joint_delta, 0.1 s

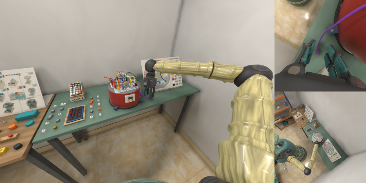R joints 120 58 67 112 -75 -88 -62, 673 -305 59, -1 -1 -100, 93 37 -1, 40. Torso joints 383. Base. Head -18 34. Camera 135 -28 490, 79 -26 -56, -31 -95 0

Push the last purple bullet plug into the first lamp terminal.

R498507500507498505446500 B500500500
